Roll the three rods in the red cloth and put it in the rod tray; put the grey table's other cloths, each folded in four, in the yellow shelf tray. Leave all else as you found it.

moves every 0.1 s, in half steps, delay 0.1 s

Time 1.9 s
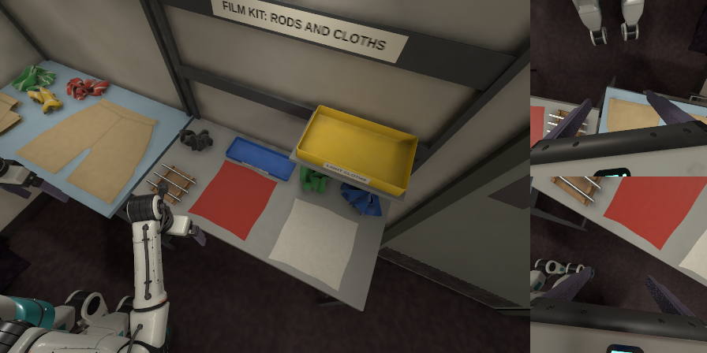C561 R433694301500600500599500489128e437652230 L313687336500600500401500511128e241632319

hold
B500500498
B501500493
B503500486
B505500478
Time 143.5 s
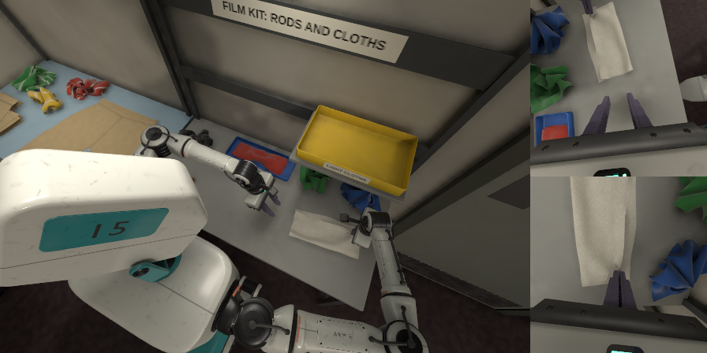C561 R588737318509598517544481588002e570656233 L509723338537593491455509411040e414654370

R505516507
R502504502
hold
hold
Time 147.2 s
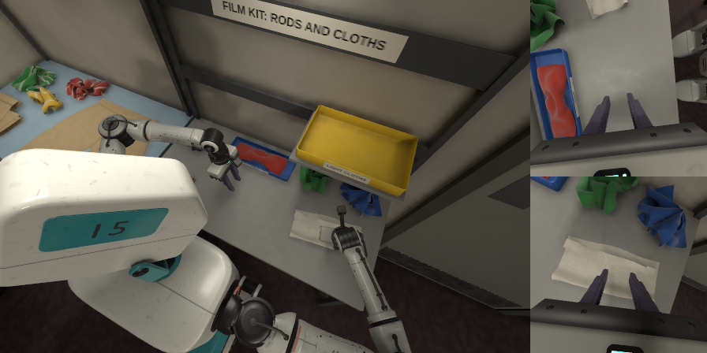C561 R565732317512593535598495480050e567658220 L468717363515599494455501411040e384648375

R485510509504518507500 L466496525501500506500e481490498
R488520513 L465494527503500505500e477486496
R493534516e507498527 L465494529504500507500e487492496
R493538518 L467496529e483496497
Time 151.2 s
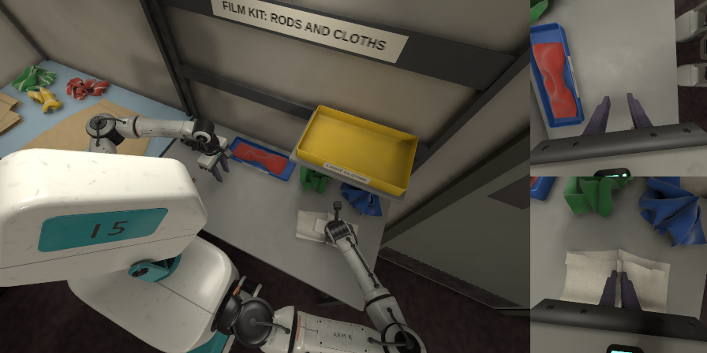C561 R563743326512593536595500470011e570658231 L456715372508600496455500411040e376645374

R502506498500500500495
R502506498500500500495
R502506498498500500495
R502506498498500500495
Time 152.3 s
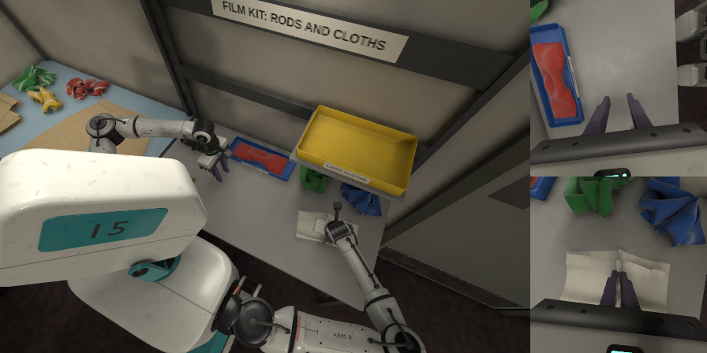C561 R563742326512593536595500470009e570658231 L456715372508600496455500411040e376645374

R497462495
R496460493
R496458493
R495458493
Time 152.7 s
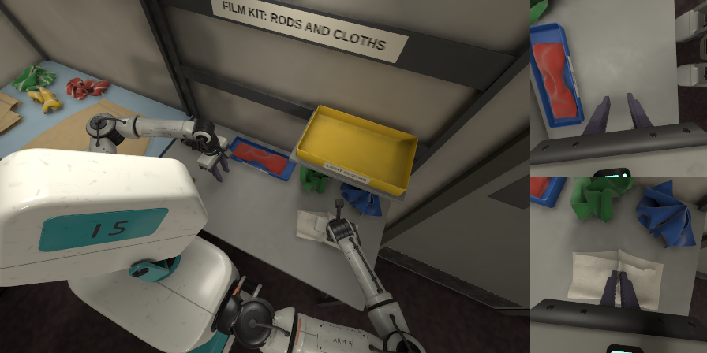C561 R563734324512593536595500470009e569657228 L457715372508600496455500411040e376645374

R493458493
R490456492
R485454489
R481454487
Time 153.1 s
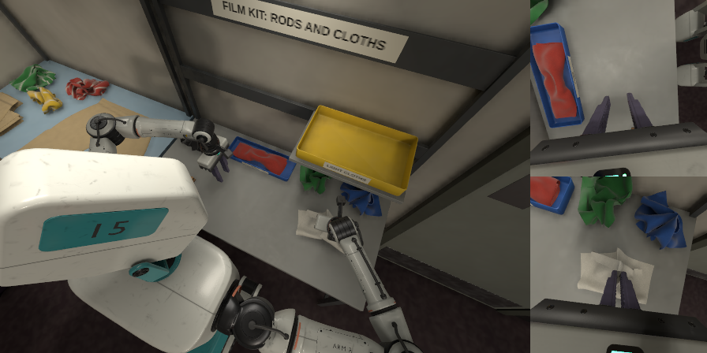C561 R561724323512593536595500470009e569656226 L457715372508600496455500411040e376645374

R480454490
R480454490
R478456492
R475458495
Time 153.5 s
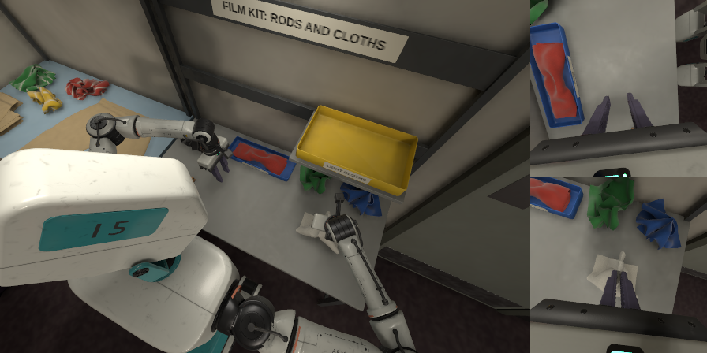C561 R556714320512593536595500470009e568655224 L457715372508600496455500411040e376645374

R471462500500504500500
R466464505500510500500
R459464510498512500500
R452464514498510502500e506468552
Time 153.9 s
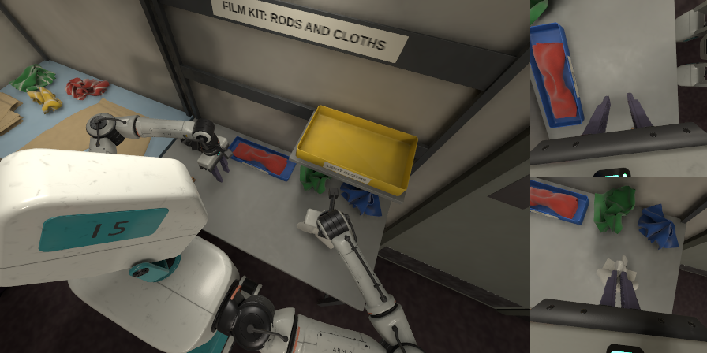C561 R549705320514593535594499465009e569653227 L457715372508600496455500411040e376645374

R445466519500510502500e505466558
R439466522500510500500
R434470525500510500500 L500500500
R436472527500510502500
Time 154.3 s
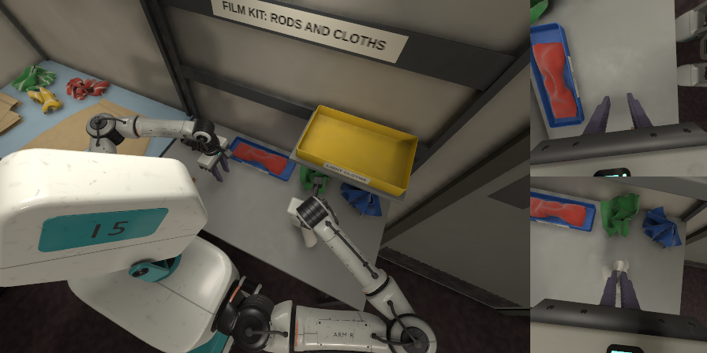C561 R537698325516593534591500458009e570646240 L457715372507600496455500411040e376645374

R460484516
R487496505
R500500500500500500500
hold
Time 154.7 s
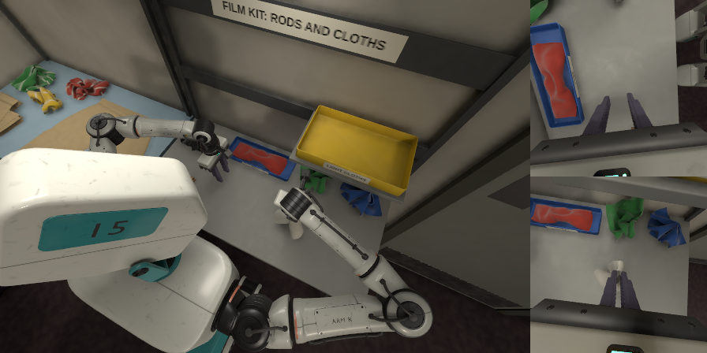C561 R529695328517593533589500455009e569641251 L457715372508600496455500411040e376645374

hold
hold
hold
hold
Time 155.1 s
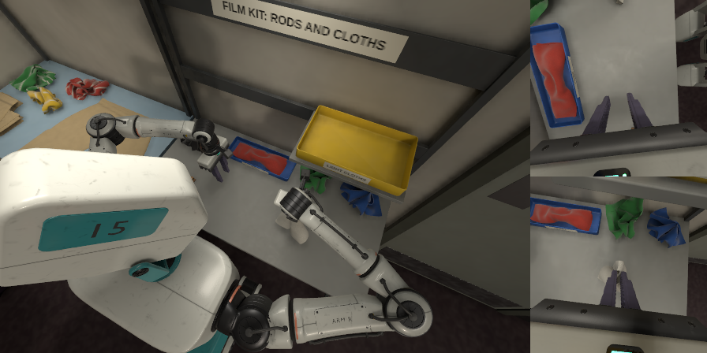C561 R529695328517593533589500455009e569641251 L457715372508600496455500411040e376645374

hold
hold
hold
hold
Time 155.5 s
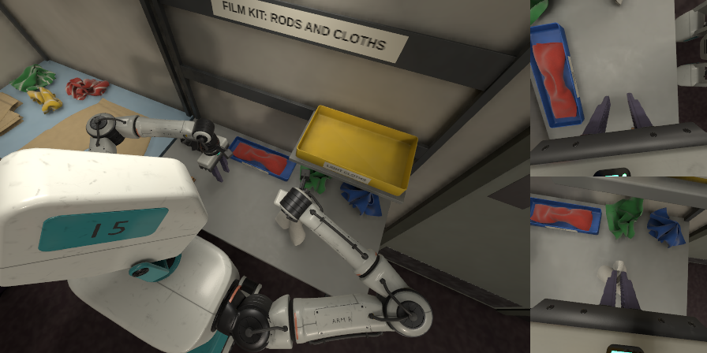C561 R529695328517593533589500455009e569641251 L457715372508600496455500411040e376645374

hold
hold
hold
hold
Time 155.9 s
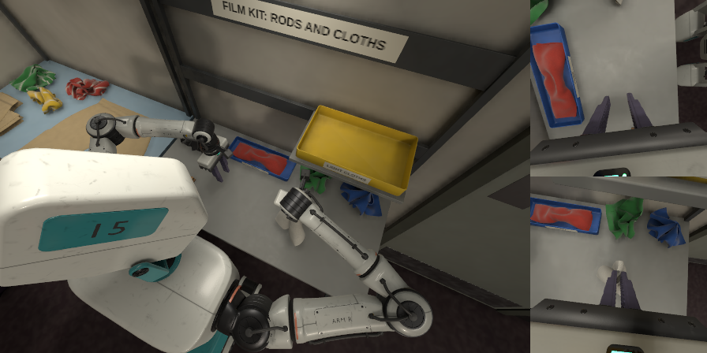C561 R529695328517593533589500455009e569641251 L457715372508600496455500411040e376645374

hold
hold
hold
hold
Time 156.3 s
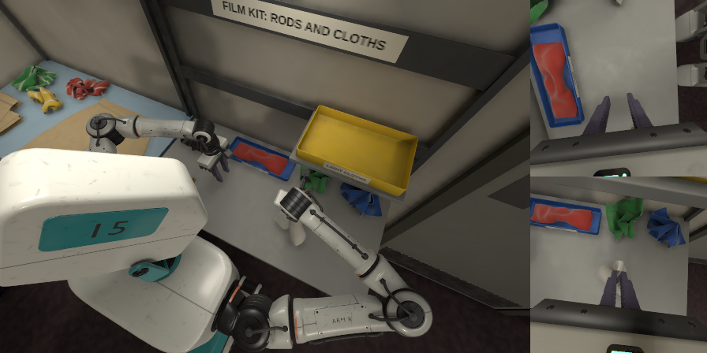C561 R529695328517593533589500455009e569641251 L457715372508600496455500411040e376645374

hold
hold
R480494512 L467502496
R460490522 L431504493502500502500
R450486526e485470556 L417506494503500504500
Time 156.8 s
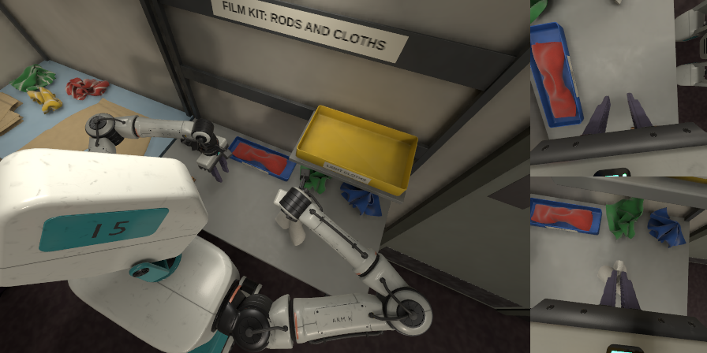C561 R528694329517593533589500455009e569640253 L454715372507600496455500411040e374645374

R452486524 L419506494501500504500
R454488524 L421506493501500504500
R452488526500498502500 L421506493501500504500
R452486526 L421506493501500506500
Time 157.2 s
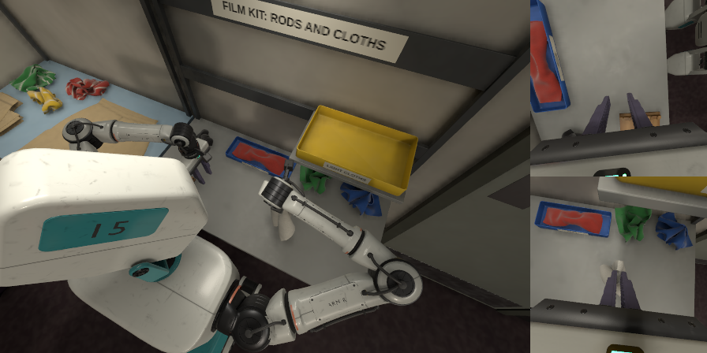C561 R518692334517593533589500455009e565635266 L436717370506600498455501411040e357647370

R454488525 L421506491
R454488525 L421506491501500504500
R452488526 L419506494501500504500
R452488526e466476544 L419506494501500506500
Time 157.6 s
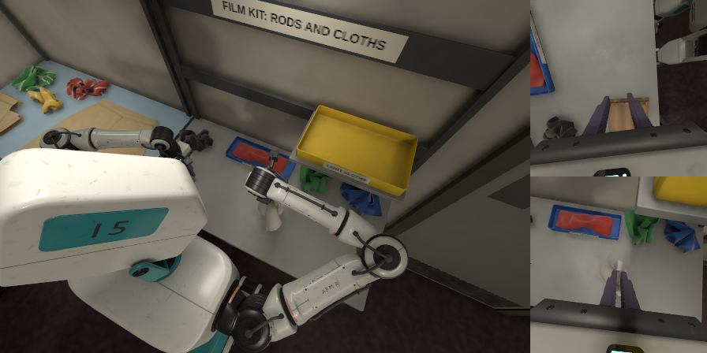C561 R507689340516593533589500455009e559631277 L419718369503600499455500411040e342649362

R458488523 L427506494
R474492513 L455504497
L485502499500500502500
hold
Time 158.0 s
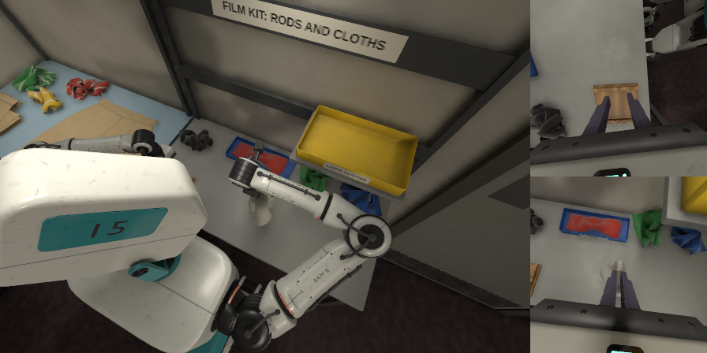C561 R498687344517593533589500455009e553627285 L404719368501600500455500411040e330652352

hold
hold
hold
R500500500
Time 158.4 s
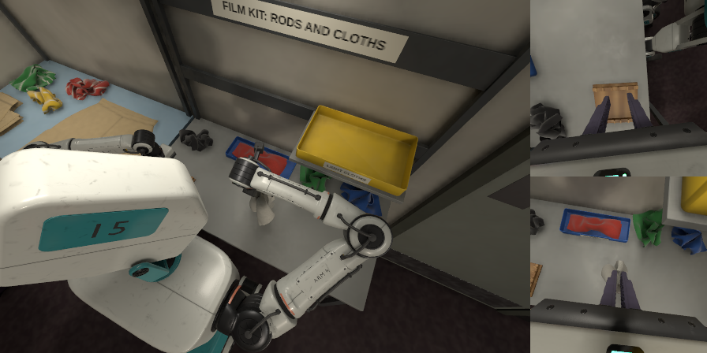C561 R499687344516593533590500455009e553627285 L404719368500600500455500411040e330652353

hold
hold
hold
hold
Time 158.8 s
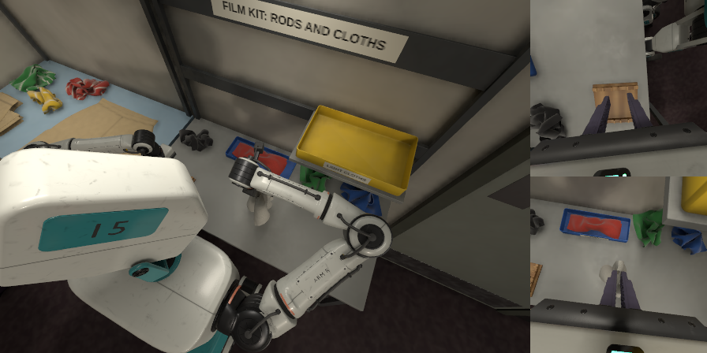C561 R498687344516593533590500455009e553627285 L404719368500600500455500411040e330652353

hold
hold
hold
hold
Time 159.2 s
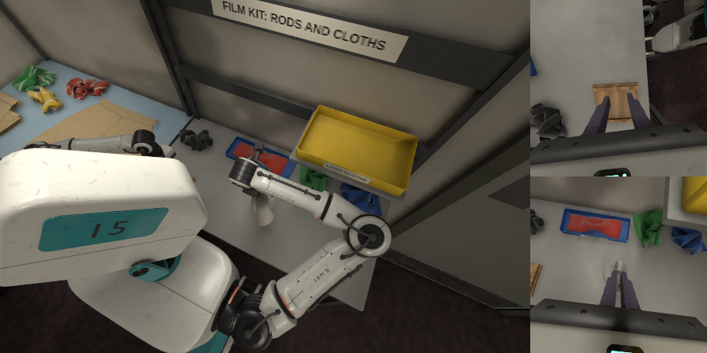C561 R498687344516593533590500455009e553627285 L404719368500600500455500411040e330652353

hold
hold
hold
hold
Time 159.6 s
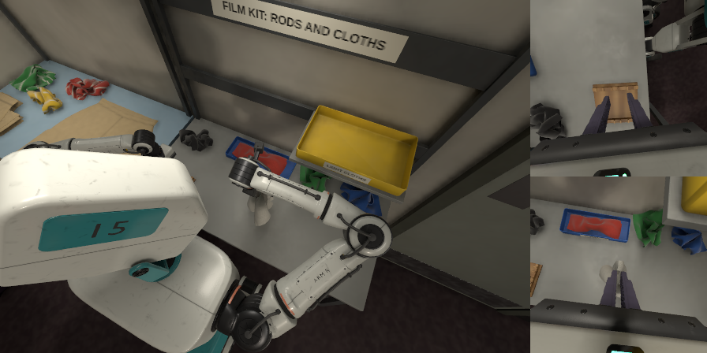C561 R498687344516593533590500455009e553627285 L404719368500600500455500411040e330652353

hold
hold
hold
hold
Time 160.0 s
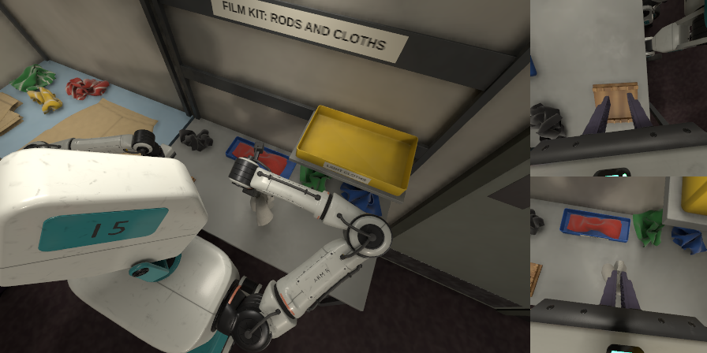C561 R498687344516593533590500455009e553627285 L404719368500600500455500411040e330652353

hold
hold
hold
hold
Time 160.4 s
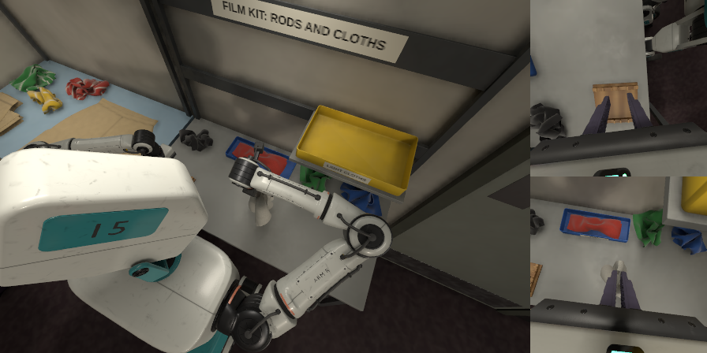C561 R498687344516593533590500455009e553627285 L404719368500600500455500411040e330652353

hold
hold
hold
hold
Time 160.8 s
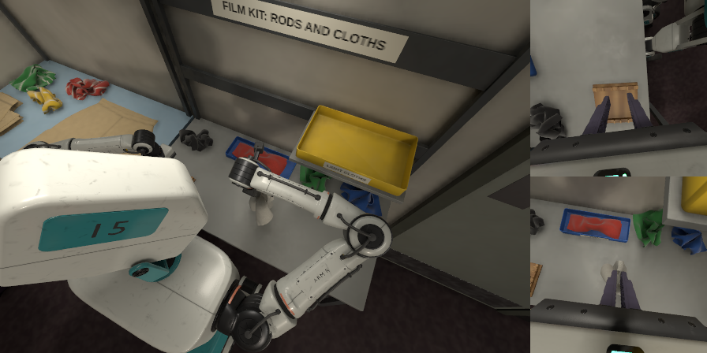C561 R499687344516593533590500455009e553627285 L404719368500600500455500411040e330652353

hold
hold
hold
hold
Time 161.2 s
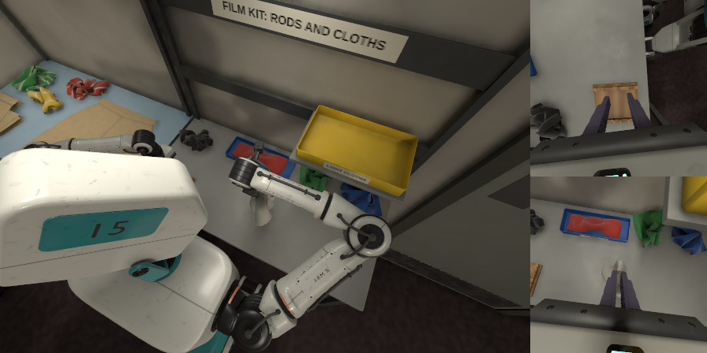C561 R499687344516593533590500455009e553627285 L404719368500600500455500411040e330652353

hold
hold
hold
hold
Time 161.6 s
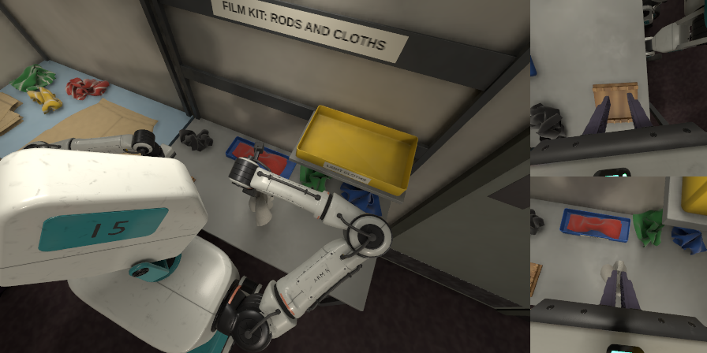C561 R499687344516593533590500455009e553627285 L404719368500600500455500411040e330652353

hold
hold
R499488504500488500500 L519494492493500487500
R496476509502478500500 L538488484487500474500
R494470509502476500500 L546484483486500470500
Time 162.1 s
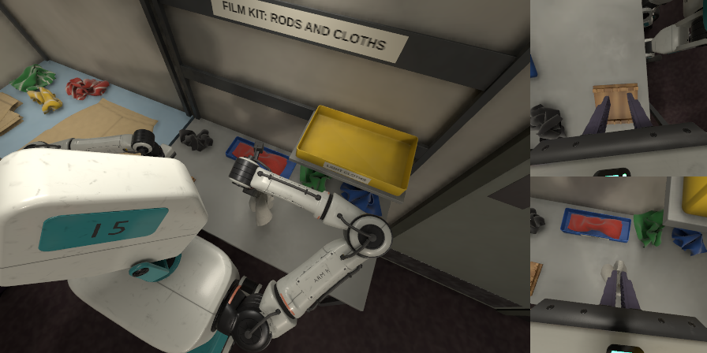C561 R498686345515593534591500459009e553627285 L406719367504600498455500411040e330652352

R493472507500474498500 L546486483486500468503
R494474509500474500500 L544486483484500469500
R494474509500474500500 L544486485484500469500
R496474509500474500500 L544486485486500468500
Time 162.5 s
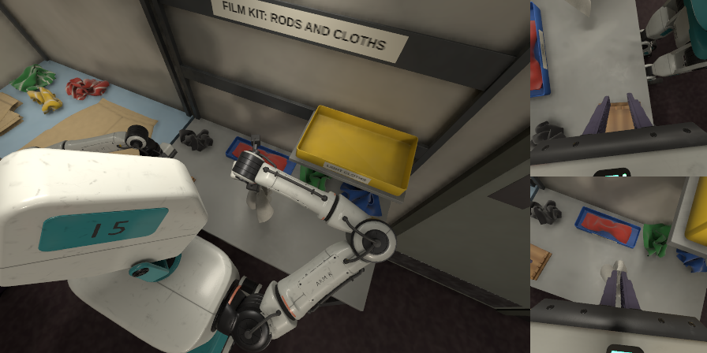C561 R497679347509593537597500477009e555627283 L415716363527595487455500411040e326654349

R496474509500476500500 L544486485486498468500
R494474509500476500500 L542486486484500471500
R494476509500474500500 L542488487484500471500
R494476509500474500500 L540488488486500468500
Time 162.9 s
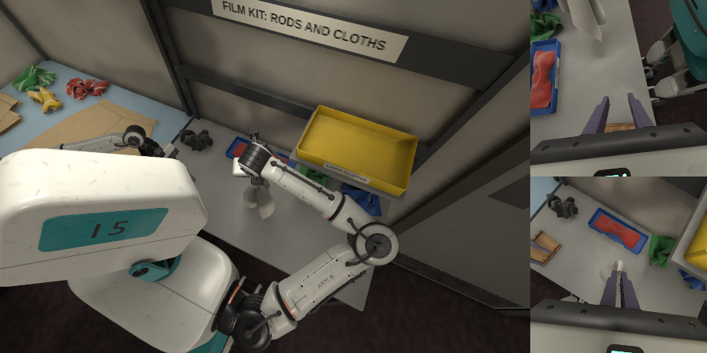C561 R496673349501593537600500496009e555627282 L425713360547585476455500411043e324655346

R494476509500476500500 L540488486486500468503
R491476508502476500500 L538490488482496473500
R492478510502478500500e496494501 L539490490481494475500
R492476510500478500500 L539490490481494475500e504502507
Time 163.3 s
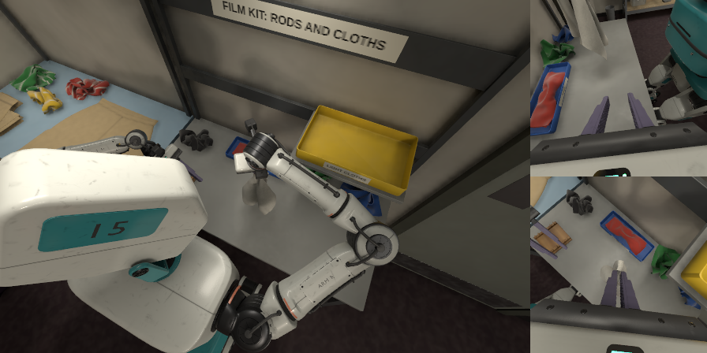C561 R494668351494593537599500516008e556628282 L434710357565569467456498410046e323657345

R492476510500478500500 L539490490479494478500
R494478509500478500500 L539490490479494478500
R494480509500478500500 L537492491479492478500
R492478510500478500500 L537490491481492475500
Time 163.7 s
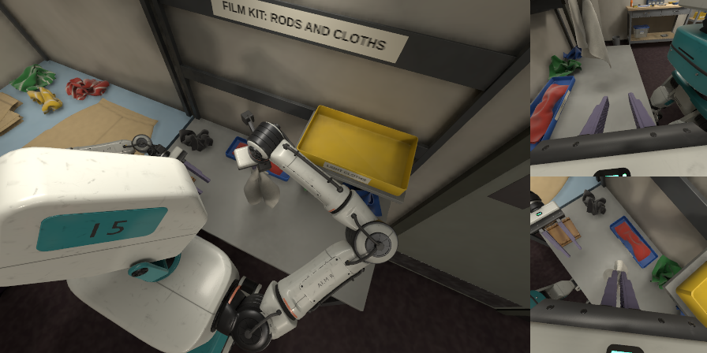C561 R493663353488593536595500532007e555627283 L443708355577550461459492409046e325658347

R492478510500478500500 L537490493481494475503
R492480510500478500500 L536492495479494478500
R491480508500478500500 L536492495479494478500
R492480510502480500500 L535492493479494478500
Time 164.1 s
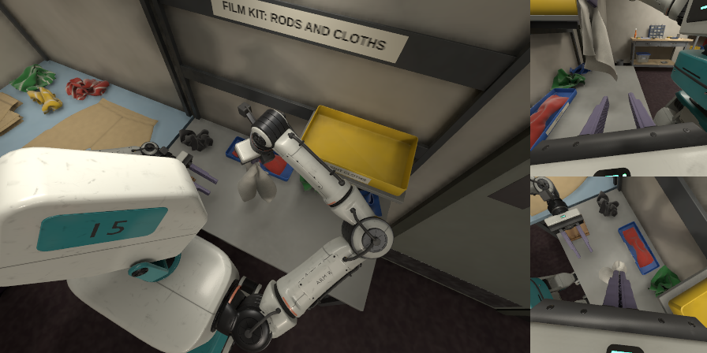C561 R491658355482593533588500548003e553627286 L451706353586530459462484409046e328663350

R492482510500480500500 L535492493479492478500
R492482510500478500500 L534492495479492478500e524532516
R492482510500480500500 L530494496481494477500e524530516
R495490505500488500500 L518496498489496486500
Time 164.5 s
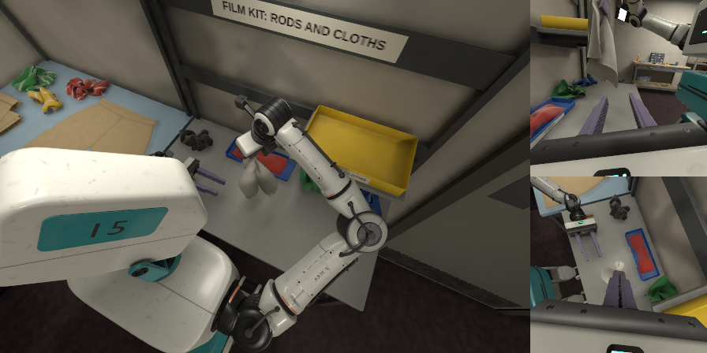C561 R489654357477593530579500562003e551627289 L458704352591508460463476410049e332669354

L506498501
hold
hold
hold
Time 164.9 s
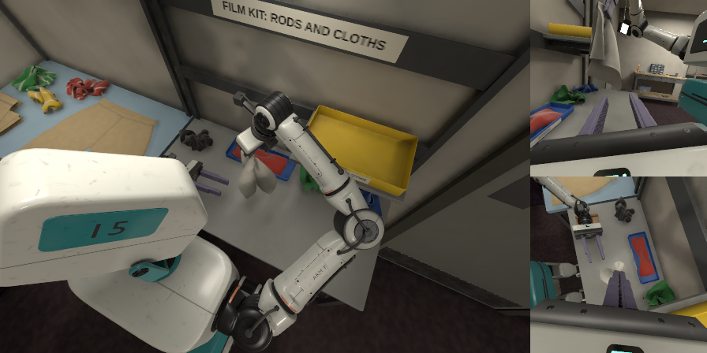C561 R488653357475593528575500566003e550627290 L461704352592500462463474411049e334672355

hold
hold
hold
hold
